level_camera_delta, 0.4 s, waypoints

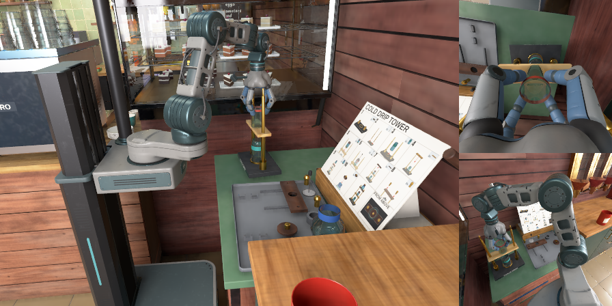R 100 370 1259, 0 100 0, 57 0 82, 55, tips 0 -37 157, 36 0 157, 0 37 157, -37 0 157. Camera 625, -2 41 91, 100 4 0

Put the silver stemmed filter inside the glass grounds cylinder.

R500481500500500500514t500493500i507500500m500507500r494500500
